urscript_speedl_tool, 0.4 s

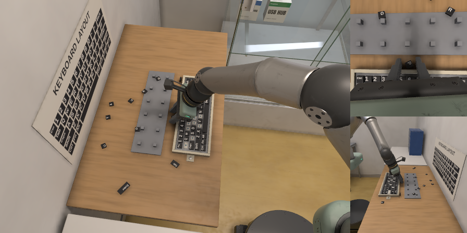R -12 785 450, -45 89 2, 4 0 100, 31. Base. Camera 1652, -1 87 49, 100 1 0

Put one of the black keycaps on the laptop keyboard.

speedl(in_tool([0.000, 0.000, 0.000, 0.00, 0.00, 0.00]), a=5)
rq_move(254)
set_base([0.000, 0.000, 0.000])
